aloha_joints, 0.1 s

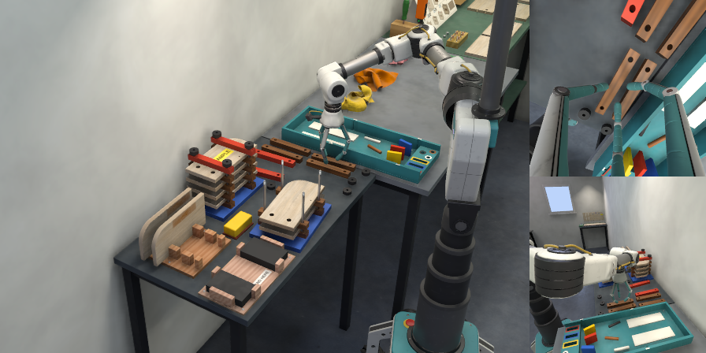R joints 96 73 -111 103 -93 74 -41, 449 -367 53, 0 -1 -100, -32 -95 1, 41, tips 0 -27 199, 23 14 199, -24 14 199. Torso joints 362. Base. Camera 214 1744 1437, 18 -80 -57, -98 -22 0
[1.682, 1.276, -1.939, 1.803, -1.627, 1.285, -0.716, 0.24, 0.000, -0.027, 0.199, 0.023, 0.014, 0.199, -0.024, 0.014, 0.199, 0.362, 0.000, 0.000, 0.000]

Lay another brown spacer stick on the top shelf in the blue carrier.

[1.678, 1.273, -1.940, 1.800, -1.629, 1.279, -0.715, 0.24, 0.000, -0.027, 0.199, 0.023, 0.014, 0.199, -0.024, 0.014, 0.199, 0.362, 0.000, 0.000, 0.000]
